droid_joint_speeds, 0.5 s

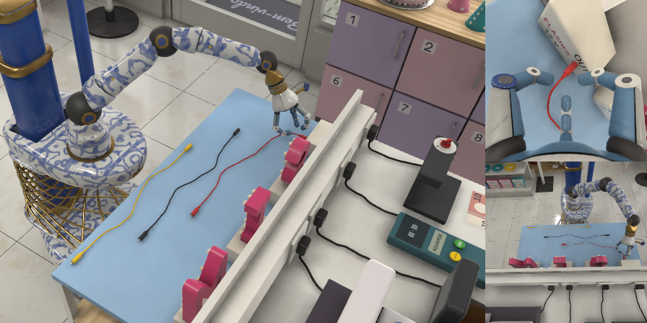R joints -59 49 -44 62 13 48 95, 666 340 53, 59 -5 -81, 33 -90 30, 40, tips 0 -29 133, 24 14 133, -24 14 132. Torso joints 305. Base. Camera 1065 -895 1225, -30 62 -72, 86 50 8

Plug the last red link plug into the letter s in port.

[-0.28, -0.16, -0.42, 0.42, -0.14, 0.25, 0.61, 0.72, 0.000, 0.002, -0.001, 0.000, 0.000, 0.000, 0.000, 0.000, 0.000, 0.000, 0.000, 0.000, 0.000]
